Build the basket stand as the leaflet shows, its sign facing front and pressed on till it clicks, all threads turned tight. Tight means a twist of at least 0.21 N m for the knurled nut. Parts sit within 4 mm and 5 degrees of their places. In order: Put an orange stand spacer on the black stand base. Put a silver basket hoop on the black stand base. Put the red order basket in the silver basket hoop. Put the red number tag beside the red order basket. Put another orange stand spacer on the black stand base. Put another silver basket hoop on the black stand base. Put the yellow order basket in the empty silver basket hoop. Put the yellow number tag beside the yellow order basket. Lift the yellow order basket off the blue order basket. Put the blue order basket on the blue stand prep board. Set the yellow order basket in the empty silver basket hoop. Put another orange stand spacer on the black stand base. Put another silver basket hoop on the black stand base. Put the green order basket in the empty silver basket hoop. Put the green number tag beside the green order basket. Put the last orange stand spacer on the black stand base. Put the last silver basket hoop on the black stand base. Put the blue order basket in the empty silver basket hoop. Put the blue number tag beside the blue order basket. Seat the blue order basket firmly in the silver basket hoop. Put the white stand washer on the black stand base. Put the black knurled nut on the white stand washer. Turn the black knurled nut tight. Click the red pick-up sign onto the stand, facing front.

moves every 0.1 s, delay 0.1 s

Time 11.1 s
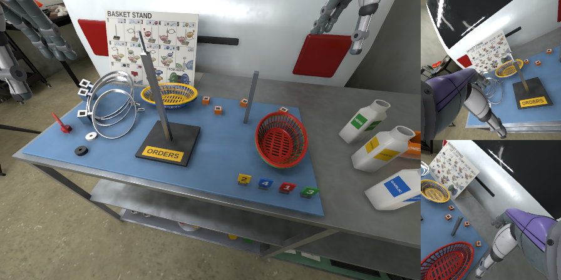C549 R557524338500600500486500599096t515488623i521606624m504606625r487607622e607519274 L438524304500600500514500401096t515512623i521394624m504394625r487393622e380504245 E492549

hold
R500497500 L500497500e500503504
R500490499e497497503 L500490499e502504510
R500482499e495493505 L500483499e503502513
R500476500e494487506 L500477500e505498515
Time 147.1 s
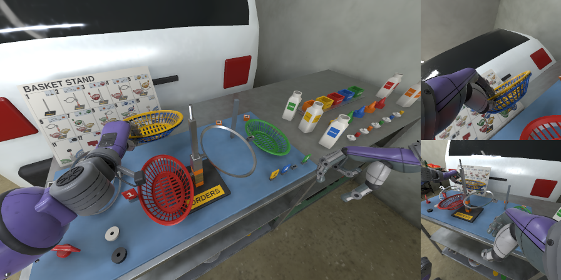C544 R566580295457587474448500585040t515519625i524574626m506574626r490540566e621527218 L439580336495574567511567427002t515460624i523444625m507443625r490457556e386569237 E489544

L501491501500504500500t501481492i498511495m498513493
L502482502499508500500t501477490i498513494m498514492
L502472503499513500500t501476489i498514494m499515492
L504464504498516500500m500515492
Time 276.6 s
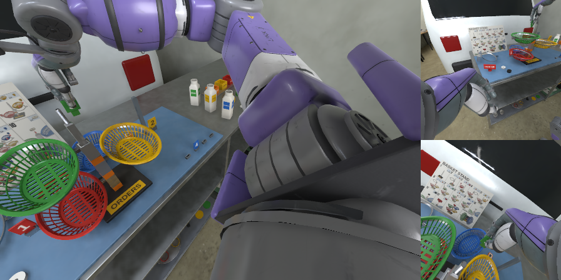C544 R408548332488599504420487559000t515541624i524555625m507554625r490542556e506511345 L415581169533587537575500433015t515468625i524439625m507438625r490460566e480522102 E431544

R476494455e462485484
R479497454501498500500e464487482
R482501453501498499500e465488480
R486504451500499498500e465490478
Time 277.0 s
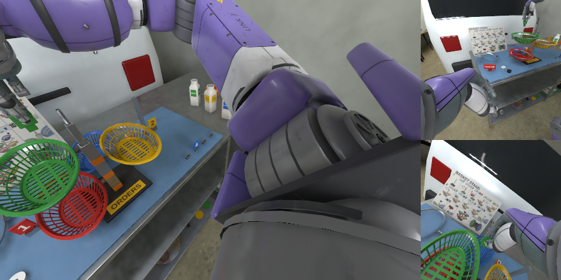C544 R398546313488599508419486557000t515541624i524555625m507554625r490542556e490504338 L415581169533587537575500433015t515468625i524439625m507438625r490460566e480522102 E431544

R488507449498499497500e465493476
R489510449497498496500e467496475
R490511451497498496500e469497474
R492514458498499497500t501520492r500501499
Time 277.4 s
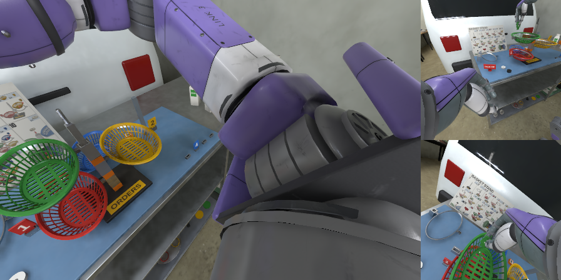C544 R393549290493600505418491556000t515541624i524555625m507554625r490542556e474501327 L415581169533587537575500433015t515468625i524439625m507438625r490460566e480522102 E431544

R494516467498499498500
R497511483
R499503496
R500501500
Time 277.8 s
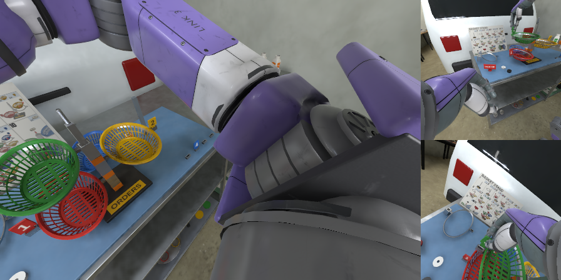C544 R391554279496600503417495555000t515540624i524555625m507554625r490543555e465502320 L415581169533587537575500433015t515468625i524439625m507438625r490460566e480522102 E431544

hold
hold
R500502500
R500505501500501500500
R500507501
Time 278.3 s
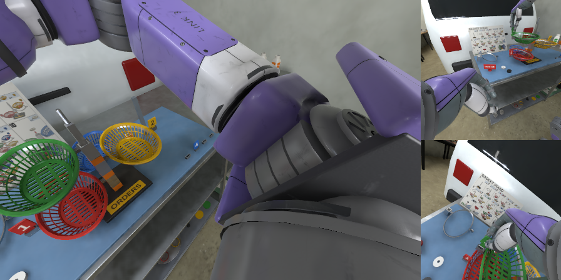C544 R391555279496600503417495555000t515540624i524555625m507554625r490543555e465502320 L415581169533587537575500433015t515468625i524439625m507438625r490460566e480522102 E431544

R500508501500501499500
R500509500
R500509500
R500506500
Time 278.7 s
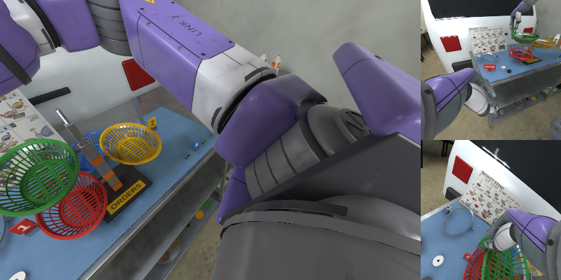C544 R391558279496600503418495557000t515540624i524555625m507554625r490543555e464504320 L415581169533587537575500433015t515468625i524439625m507438625r490460566e480522102 E431544

R500504500
hold
hold
Rt501515494i498493497m499492496
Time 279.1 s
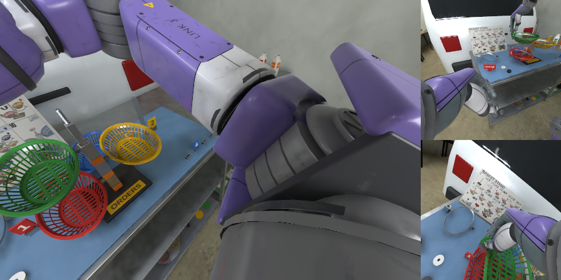C544 R391560279496600503418495557000t515540624i524555625m507553625r490543555e464505320 L415581169533587537575500433015t515468625i524439625m507438625r490460566e480522102 E431544

Rt500505498i499497499m500497499
Rt500499500i500501500m500501500
Rt500499500
Rt500499500i500502500m500502500
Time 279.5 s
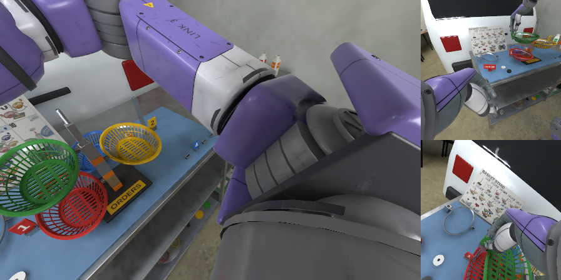C544 R391560279496600503418495557001t515539624i524556625m507554626r490543555e464505320 L415581169533587537575500433015t515468625i524439625m507438625r490460566e480522102 E431544

Rt500498500i500503500m500502500
Rt500494500i500506500m500507500r500499502
Rt500493500i500507500m500507500r500499505
Ri500504500r500498508
Rr500498507
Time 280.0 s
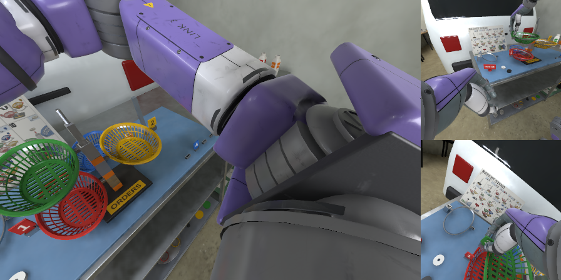C544 R391560279497600503418496557012t515534624i524561625m507561625r490542557e464505320 L415581169533587537575500433015t515468625i524439625m507438625r490460566e480522102 E431544

Rr500499505
Rr500499503
Rr500500502
hold
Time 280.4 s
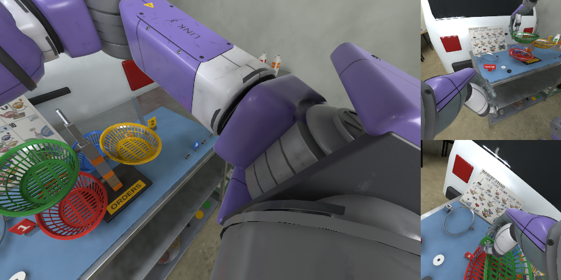C544 R391560279497600503418496557017t515531624i524563625m507563626r490540565e464505320 L415581169533587537575500433015t515468625i524439625m507438625r490460566e480522102 E431544

hold
R500493500
R501486500
R507482503498498501500e511489506
R515482507496496501500e520492516
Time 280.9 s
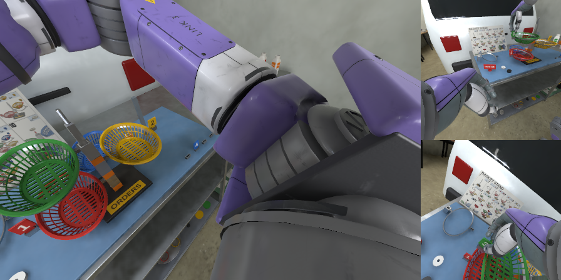C544 R391556279496600502417495556017t515531624i524563625m507563626r490540566e465504320 L415581169533587537575500433015t515468625i524439625m507438625r490460566e480522102 E431544

R527488513493492501500e533501530
R537498518491489502500e546511540
R542502521490487503500e556517542
R545503523489486502500
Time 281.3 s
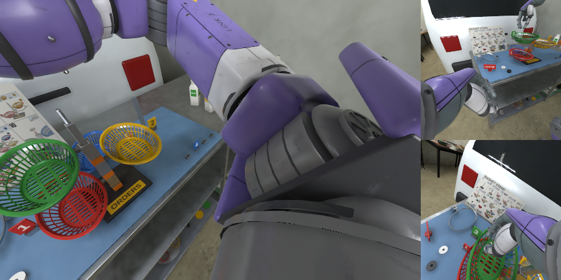C544 R404552285493599491411498545017t515531624i524563625m507563626r490540566e478504332 L415581169533587537575500433015t515468625i524439625m507438625r490460566e480522102 E431544

R545504523488487502500
R545506522488487502500
R545508522489488502500
R544510521490489502500
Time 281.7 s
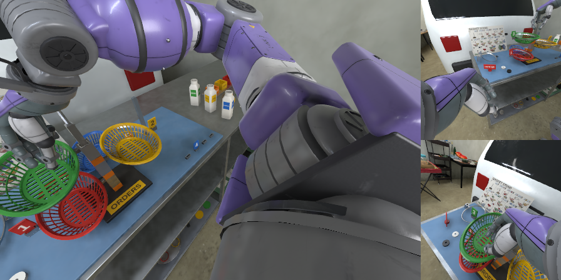C544 R424554294493596473404500526017t515531624i524563625m507563626r490540566e507515346 L415581169533587537575500433015t515468625i524439625m507438625r490460566e480522102 E431544

R543512520490490502500
R543515520490492501500
R543518519490493501500
R542519518490495501500
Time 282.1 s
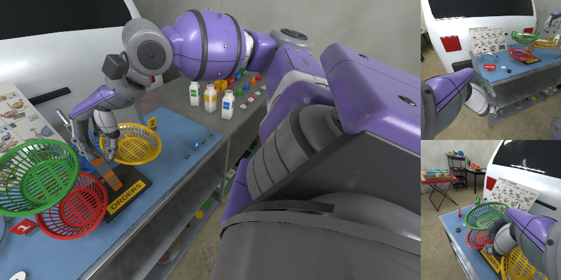C544 R443560302494591458401500513017t515531624i524563625m507563626r490540566e537527346 L415581169533587537575500433015t515468625i524439625m507438625r490460566e480522102 E431544

R543522518491496500500e553519477
R542524517492497500500e545518475
R542525517492497500500e541516473
R542526517492498500500e536513472
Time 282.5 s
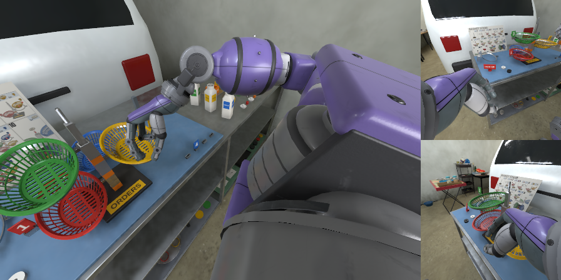C544 R460567308495585447400500508017t515531624i524563625m507563626r490540566e560534336 L415580169533587537575500433015t515468625i524439625m507438625r490460566e480522102 E431544

R541526516492498500500e532514472
R541526516492498500500e524512475
R541525516492497500500e519511478
R541526516492497500500e516511480
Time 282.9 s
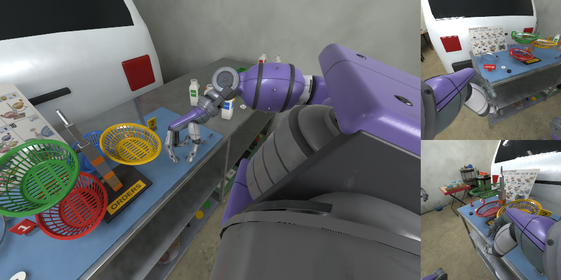C544 R480580315496576435400500505017t515531624i524563625m507563626r490540566e574541324 L415581169533587537575500433015t515468625i524439625m507438625r490460566e480522102 E431544

R532519512494498500500
R522514508496499499500
R511508505
hold
